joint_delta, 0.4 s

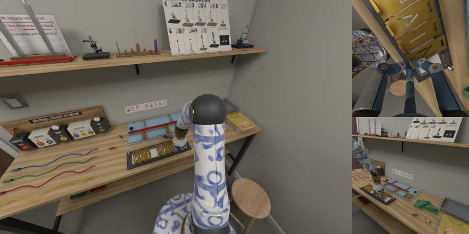R joints 16 25 7 119 -2 26 49, 490 -72 901, 17 0 -99, 52 -85 9, 5, tips 0 -9 145, 11 6 147, -9 4 145. Torso joints 541. Base. Camera 21 121 1577, 73 -27 -62, -35 -94 0

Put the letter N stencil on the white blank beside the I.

R489497490528474445491495t500504498i487493493m509499496 B500500500
